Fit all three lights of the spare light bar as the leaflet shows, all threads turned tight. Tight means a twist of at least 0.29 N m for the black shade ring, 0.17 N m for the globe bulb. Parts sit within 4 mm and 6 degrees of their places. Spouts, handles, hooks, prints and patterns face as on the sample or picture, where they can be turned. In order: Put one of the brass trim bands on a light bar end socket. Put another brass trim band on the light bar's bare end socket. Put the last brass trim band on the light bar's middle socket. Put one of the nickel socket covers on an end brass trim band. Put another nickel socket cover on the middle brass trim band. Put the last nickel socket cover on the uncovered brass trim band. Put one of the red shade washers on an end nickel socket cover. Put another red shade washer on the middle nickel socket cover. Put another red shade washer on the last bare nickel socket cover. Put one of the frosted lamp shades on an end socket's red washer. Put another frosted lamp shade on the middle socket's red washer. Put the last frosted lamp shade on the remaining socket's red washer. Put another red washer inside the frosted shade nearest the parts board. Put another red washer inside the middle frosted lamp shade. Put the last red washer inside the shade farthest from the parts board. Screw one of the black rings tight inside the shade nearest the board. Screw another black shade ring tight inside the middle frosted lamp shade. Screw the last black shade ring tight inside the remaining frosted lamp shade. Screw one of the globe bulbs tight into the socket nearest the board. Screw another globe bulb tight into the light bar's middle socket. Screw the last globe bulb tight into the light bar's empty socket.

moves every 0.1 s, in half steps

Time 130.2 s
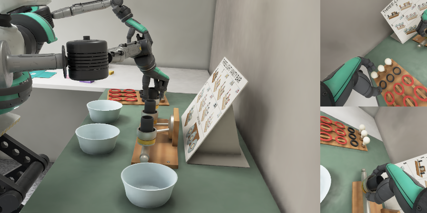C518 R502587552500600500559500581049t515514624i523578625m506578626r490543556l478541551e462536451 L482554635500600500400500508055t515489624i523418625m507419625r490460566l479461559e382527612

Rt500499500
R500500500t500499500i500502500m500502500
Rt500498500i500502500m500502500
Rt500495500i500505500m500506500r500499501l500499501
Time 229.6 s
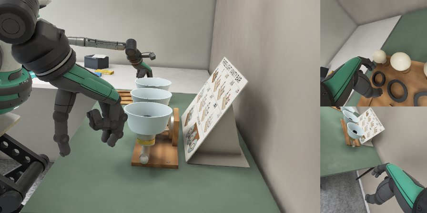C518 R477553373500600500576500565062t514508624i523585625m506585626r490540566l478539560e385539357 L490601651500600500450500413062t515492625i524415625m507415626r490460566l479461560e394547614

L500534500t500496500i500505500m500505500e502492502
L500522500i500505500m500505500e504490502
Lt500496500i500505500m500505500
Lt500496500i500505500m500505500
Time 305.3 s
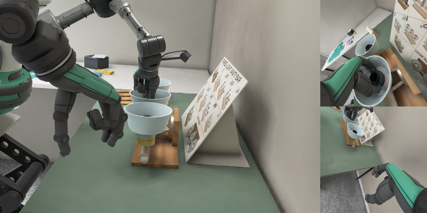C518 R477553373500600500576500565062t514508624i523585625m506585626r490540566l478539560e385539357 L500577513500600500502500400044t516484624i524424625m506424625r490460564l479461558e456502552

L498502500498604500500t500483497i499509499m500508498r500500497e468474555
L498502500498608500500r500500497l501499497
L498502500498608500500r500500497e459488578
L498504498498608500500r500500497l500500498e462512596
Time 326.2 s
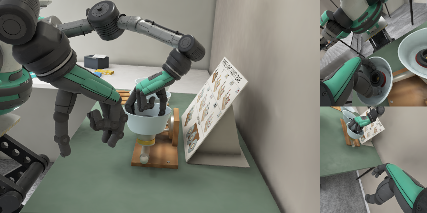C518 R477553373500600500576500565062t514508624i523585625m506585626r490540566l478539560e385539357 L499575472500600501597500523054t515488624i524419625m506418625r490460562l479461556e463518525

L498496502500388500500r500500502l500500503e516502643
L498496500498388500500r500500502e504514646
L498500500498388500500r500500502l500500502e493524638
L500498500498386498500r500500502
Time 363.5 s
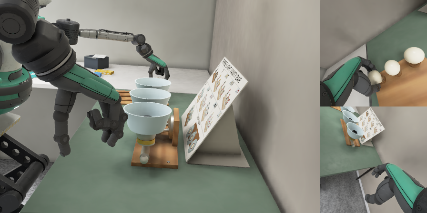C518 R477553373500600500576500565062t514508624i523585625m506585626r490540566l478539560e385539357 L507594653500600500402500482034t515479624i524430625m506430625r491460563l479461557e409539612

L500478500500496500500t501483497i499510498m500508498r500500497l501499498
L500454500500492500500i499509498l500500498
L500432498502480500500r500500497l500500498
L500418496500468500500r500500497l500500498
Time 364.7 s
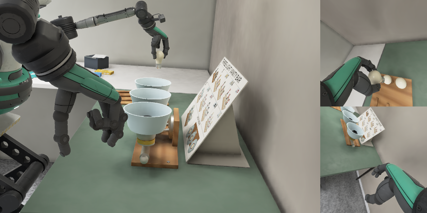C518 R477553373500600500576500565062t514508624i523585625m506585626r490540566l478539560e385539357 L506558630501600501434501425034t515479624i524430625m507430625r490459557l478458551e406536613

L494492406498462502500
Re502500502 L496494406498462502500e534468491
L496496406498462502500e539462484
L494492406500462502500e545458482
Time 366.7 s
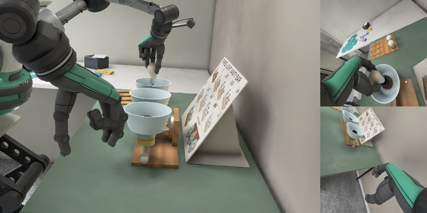C518 R477553373500600500576500565062t514508624i523585625m506585626r490540566l478539560e385540357 L501558553500600500543500410034t515479624i524430625m507430625r490458556l478458551e444500577

hold
hold
hold
L500512498
L500522498
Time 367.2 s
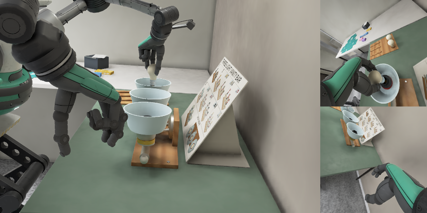C518 R477553373500600500576500565062t514508624i523585625m506585626r490540566l478539560e385539357 L501560553500600500543500410034t515479624i524430625m507430625r490458556l478458551e444501577

L500524498
L500518500
L500516500
L500518500
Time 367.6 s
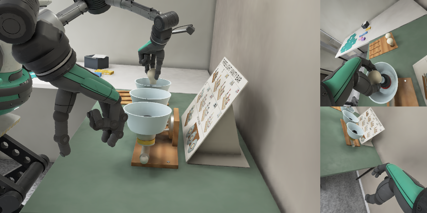C518 R477553373500600500576500565062t514508624i523585625m506585626r490540566l478539560e385540357 L501563553500600500543500409034t515479624i524430625m507430625r490458556l478458551e445502577

L500518500
L500514500
L498512500
hold
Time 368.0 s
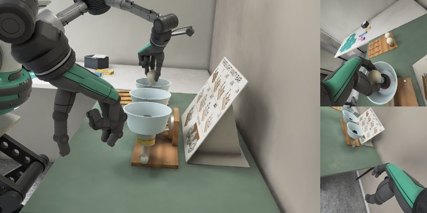C518 R477553373500600500576500565062t514508624i523585625m506585626r490540566l478539560e385539357 L501564553500600500543500410033t516478624i524430625m507430625r490458556l478458551e445503578

hold
hold
L500508498500542502500e484492513
L500508498500586502500e463488533
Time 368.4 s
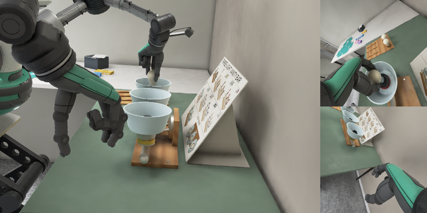C518 R477553373500600500576500565062t514508624i523585625m506585626r490540566l478539560e385539357 L501565553500600500534500406033t516477624i524430625m506430625r490458556l478458551e444502579

L498508500498608500500e450500556
L498508498498610500500e449532576
L500508498498612500500e447558586
L500508498500612500500e441576588
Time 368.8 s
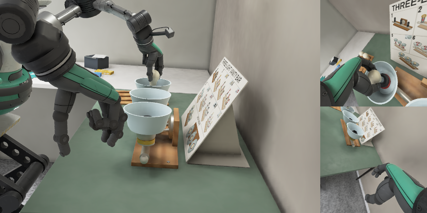C518 R477553373500600500576500565062t514508624i523585625m506585626r490540566l478539560e385539357 L501565553500600500450499413032t516477624i524430625m506430625r490458556l478458551e434507593

L498508498500610500500e433580581
L498508498498610500500e427584571
L498508498498610500500
L498506498498610498500
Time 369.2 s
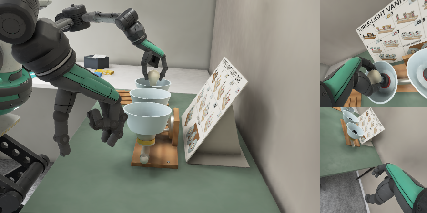C518 R477553373500600500576500565062t514508624i523585625m506585626r490540566l478539560e385540357 L501565553499600500404499473032t516477624i524430625m506430625r490458556l478458551e420524607

L498506498498610498500
L498506498498610500500
L498506498498610500500
L500506498498610500500
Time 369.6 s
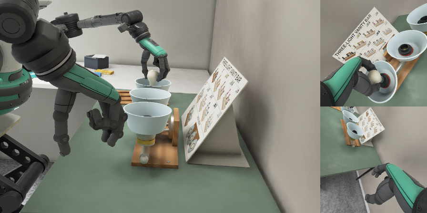C518 R477553373500600500576500565062t514508624i523585625m506585626r490540566l478539560e385540357 L501565553499600500412499548032t515477624i524430625m506430625r490458556l478458551e412532611

L500506498498610498500e522488491
L500506498498610498500
L500506500498610500500
L500506498498610502500e571472467
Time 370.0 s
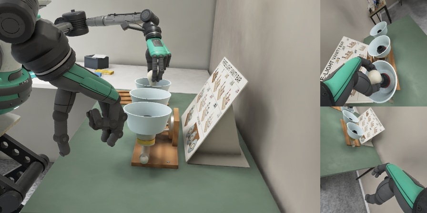C518 R477553373500600500576500565062t514508624i523585625m506585626r490540566l478539560e385539357 L501565553500600500471499596032t516478624i524430625m506430625r490458556l478458551e419529609

L500506498498612500500
L498506498498612500500t500484497m500508498r500499499
L498506500500610500500e586482443
L500506500500610502500
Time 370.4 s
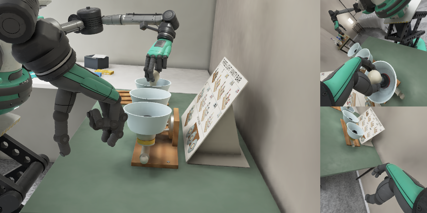C518 R477553373500600500576500565062t514508624i523585625m506585626r490540566l478539560e385539357 L501565553501600500546500589032t515478624i524431625m506431625r490457556l478458551e436525599

L500506498500610502500e573480433
L500506498500610502500
Re502502500 L500506498500604500500e545460434
L500506498500596500500e529426429
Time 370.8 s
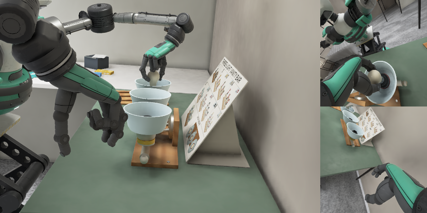C518 R477553373500600500576500565062t514508624i523585625m506585626r490540566l478539560e385539357 L501566553500600499594500533032t516478624i524431625m506431625r490457556l478458551e448521586

L500504500500596500500e519412423
L500504502502602500500e509428434
L500504500502582502500
L500504500500542502500
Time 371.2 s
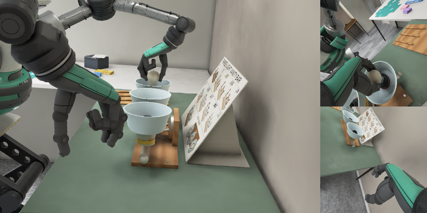C518 R477553373500600500576500565062t514508624i523585625m506585626r490540566l478539560e385539357 L501566553500600500597500474032t516478624i524431625m506431625r490457556l478458551e450507575

Le500492492
hold
hold
Lt499484496i499507499m500506498
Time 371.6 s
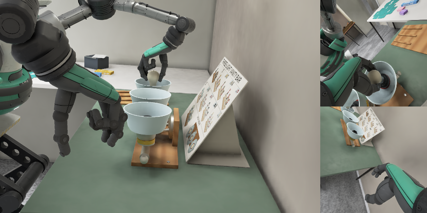C518 R477553373500600500576500565062t514508624i523585625m506585626r490540566l478539560e385540357 L501566553500600499596500473032t516478624i524431625m506431625r490457556l478458551e450506574

L500504500502498500500t499493499i500503500m500503499
L500504500502496500500t500501500i500500499m500501500
L500504500500494500500i500499500m500499500
L500502500500494500500t500502500i500499500m500499500
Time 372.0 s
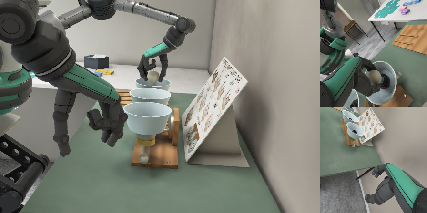C518 R477553373500600500576500565062t514508624i523585625m506585626r490540566l478539560e385540357 L501566553499600500597501475035t516480624i524430625m506430625r490457556l478458551e451507574

L500500500500488500500t500502500i500498500m500498500
L500498500500476498500t500503500i500497500m500497500
L500498500500442498500t500504500i500495500m500494500r500501502l500501503e497522526
L500500500500410500500t500503500i500495500r500502506e490542548
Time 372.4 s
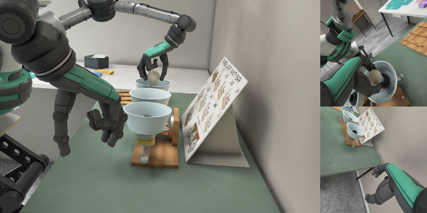C518 R477553373500600500576500565062t514508624i523585625m506585626r490540566l478539560e385540357 L501565552500600500600500504043t516483624i524425625m507425625r490458557l478459553e450508576

L498504502500392502500r500501504l501502506e479550565
L498502502500388500500r500501507e465542571
L498502502500388500500m500499500l500500503e451536574
L498502500500388500500r500501504l500500502e437536577
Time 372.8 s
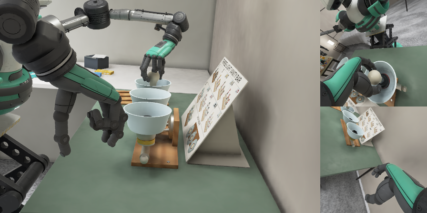C518 R477553373500600500576500565062t514508624i523585625m506585626r490540566l478539560e385540357 L501565553500600501567500574047t516484624i524423625m507423625r490460565l478460558e444517590

L500500500500388500500
L500500502500388498500
L498502500500388498500l500500501e410518560
L498502500500388498500
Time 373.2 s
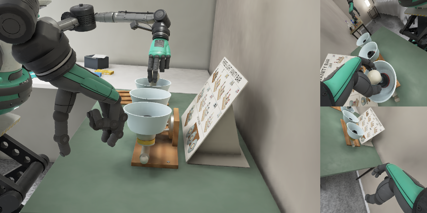C518 R477553373500600500576500565062t514508624i523585625m506585626r490540566l478539560e385539357 L501565553499600501504499600047t516484624i524423625m507422625r490460566l478461559e428523603

L498500498500388498500
L500500498500390498500
L498500498500392498500
L498502498500392498500
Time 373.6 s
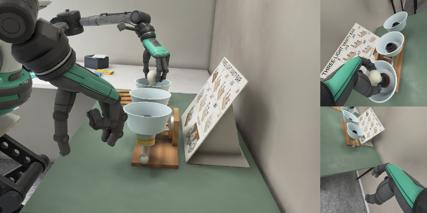C518 R477553373500600500576500565062t514508624i523585625m506585626r490540566l478539560e385540357 L501565553499600501425499566047t516484624i524423625m507422625r490460566l478461560e413529611

L500500498500394498500
L502502498500394500500
L500502500500392500500
L500502500500390500500
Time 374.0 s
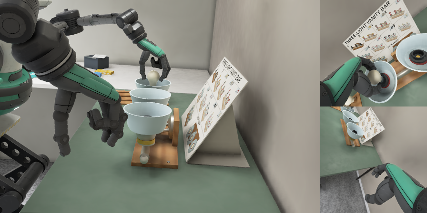C518 R477553373500600500576500565062t514508624i523585625m506585626r490540566l478539560e385540357 L501565553500600499400500496047t516484624i524423625m507422625r490460566l478461560e413529611

L500502500502388500500
L502504500502386502500
L502502500502386502500
L500504500502388502500e583440431
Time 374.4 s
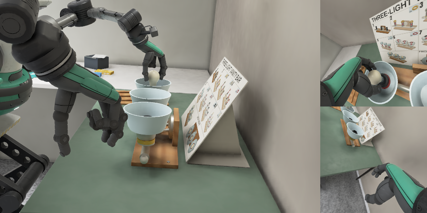C518 R477553373500600500576500565062t514508624i523585625m506585626r490540566l478539560e385540357 L501565553501600499433500425047t516484624i524423625m507422625r490460566l478461560e427518602

L500502500504388502500e577440423
L498502500502388504500
L498504500502388504500e561470428
L500504500502388502500e551472428
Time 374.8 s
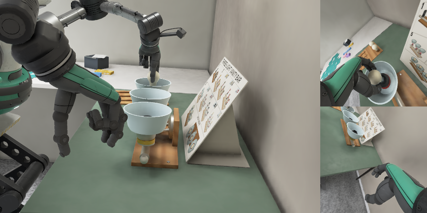C518 R477553373500600500576500565062t514508624i523585625m506585626r490540566l478539560e385539357 L501565553500600500507500400047t516484624i524423625m507422625r490460566l478461560e441509588

L500500500502388502500e541476434
L500500500500390500500e532482445
L500500500500424500500
L500500500502468500500
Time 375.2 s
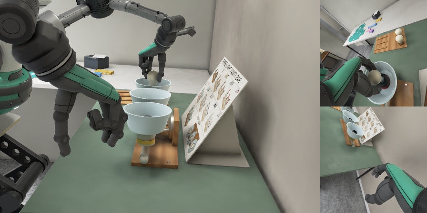C518 R477553373500600500576500565062t514508624i523585625m506585626r490540566l478539560e385539357 L501565553500600500565500424047t516484624i524423625m507422625r490460566l478461560e448505577

L498502500500494500500
hold
Lt499498500i499501500m500502500
L500500502500502500500t499495500i499504500m500505500
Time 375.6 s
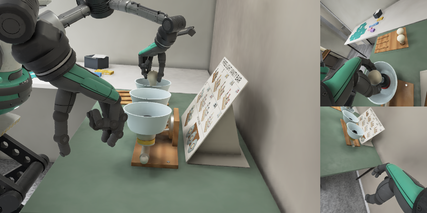C518 R477553373500600500576500565062t514508624i523585625m506585626r490540566l478539560e385539357 L501565553500600500565500424045t515483624i524423625m507423625r490460566l478461560e448506577

L498498502500504500500
L498498502500506500500t500495500i500504500m500505500e494490498
L498500500500506500500t500501500i500504500m500505500
L498500500500508500500i500504500m500505500
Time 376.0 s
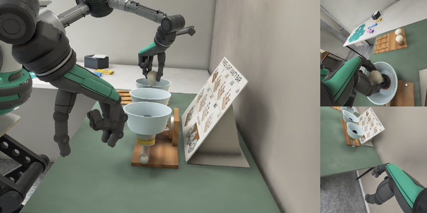C518 R477553373500600500576500565062t514508624i523585625m506585626r490540566l478539560e385540357 L501564553500600500562500422038t515482625i523428625m507429626r490460566l478461560e448505577

L498502500500508500500i500501500m500499500
L500502500500514500500t500492499m500502499l501500499
L500502500500522500500t501485497i500503499m500505498r500500498l501500498
L500502500500552500500t501481496i499507498m499508497r500500497l501500497
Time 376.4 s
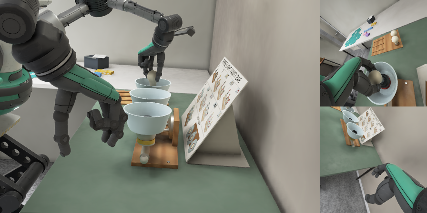C518 R477553373500600500576500565062t514508624i523585625m506585626r490540566l478539560e385540357 L501565553500600500554500416036t516480624i524429625m507429625r490460565l479461559e447504577

L498502502500584500500r500500497e467488531
L498500502500604500500i499508499m500509498r500500497l500500498
L498500500498610500500r500500497l500500498
L498500500498612500500t499483497m500508498r500500497l500500498
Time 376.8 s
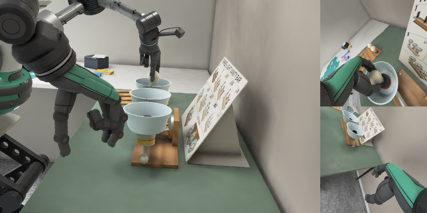C518 R477553373500600500576500565062t514508624i523585625m506585626r490540566l478539560e385540357 L501565553500600500480500402035t516479624i523429625m506430625r491460561l479460555e439504586

L498502498498612500500r500500497l500499498e439552582
L498502498498610500500e437576585
L498502500498610498500r500499498l500499498
L498502500498610498500
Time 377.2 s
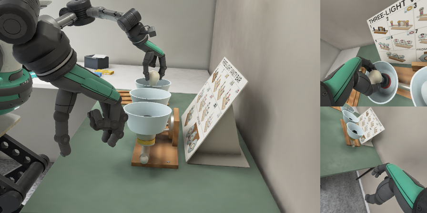C518 R477553373500600500576500565062t514508624i523585625m506585626r490540566l478539560e385540357 L501565553500600500416500445035t516478624i523429625m506429625r491460558l479459553e426517603

L498500498498612500500
L498502498498612500500m500509497r499499499l500499498
L498502500498610500500
L496500500498610500500
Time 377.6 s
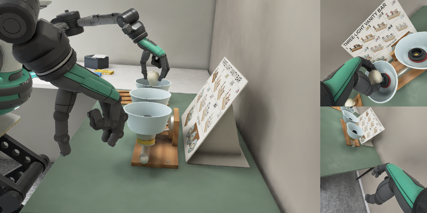C518 R477553373500600500576500565062t514508624i523585625m506585626r490540566l478539560e385540357 L501565553499600501402499521035t515478624i523428625m506429625r490459557l478458551e413530611

L498500500496610500500m500510497r500498499
L498502500496610500500
L498502500496610500500e533480487
L498500500498612502500
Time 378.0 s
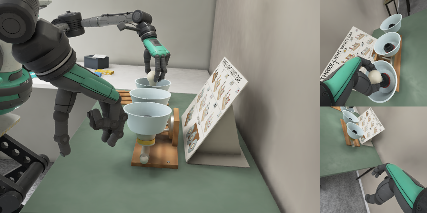C518 R477553373500600500576500565062t514508624i523585625m506585626r490540566l478539560e385540357 L501565553500600501446499584035t514478624i523428625m506429626r490457556l478458551e414531610

L498500500498612502500
L498502500498612502500
L498500500498610502500e586472451
L498500500498610502500
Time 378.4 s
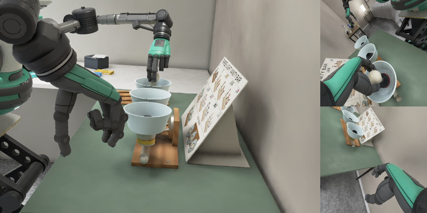C518 R477553373500600500576500565062t514508624i523585625m506585626r490540566l478539560e385540357 L501565553500600500522500598035t514478624i523429625m506429626r490457556l478458551e430525603

L498502500500612500500
L498502500500612500500e575484433
L498502500500610500500e565476431
L498502500500604500500e551466434
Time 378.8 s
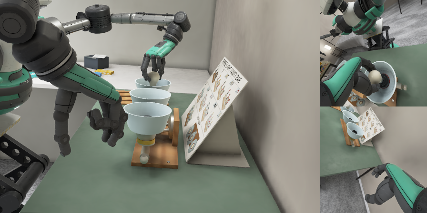C518 R477553373500600500576500565062t514508624i523585625m506585626r490540566l478539560e385539357 L501565553500600500585500553034t514479624i523429625m506430625r490457556l478458551e445522590

L498502498500596500500e533440433
L498502500500594500500e517420429
L498500502500600500500e507422432
L498500502500590500500e502446452
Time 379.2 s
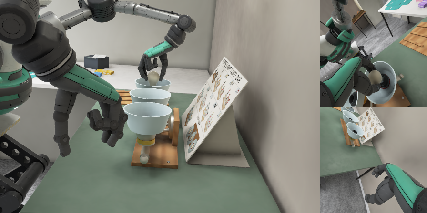C518 R477554373500600500576500565062t514508624i523585625m506585626r490540566l478539560e385539357 L501565553500600500599500487035t515479625i523429625m506430625r490457556l478458551e450509576

L498500500502552500500
L498500500500518500500
hold
hold
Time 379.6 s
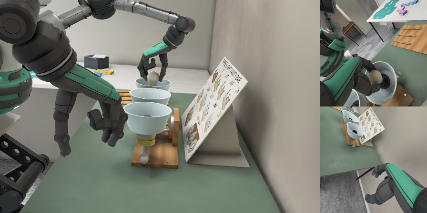C518 R477553373500600500576500565062t514508624i523585625m506585626r490540566l478539560e385539357 L501565553500600500596500472035t515479625i523429625m506430625r490457556l478458551e450506574

L498500500502496500500t500490498i500505499m500505498
Lt500498500i500501500m500501500
L498500502500494500500t500501500i500499500m500499500
L498500500500494500500t500501500i500498500m500498500
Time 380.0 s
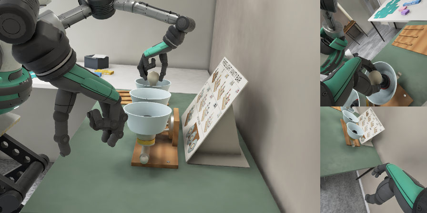C518 R477553373500600500576500565062t514508624i523585625m506585626r490540566l478539560e385539357 L501565553500600500597500476038t514482625i524428626m506429626r490457556l478458551e450506574

L498502500500488500500t500501500i500498500m500498500
L500502500500476500500t501502500i500497500m500497500
L500502500500442500500t501504500i500495500m500494500r500501502l500501502e497526526
L500502500500410500500t501503500r500501504l500501503e490550552
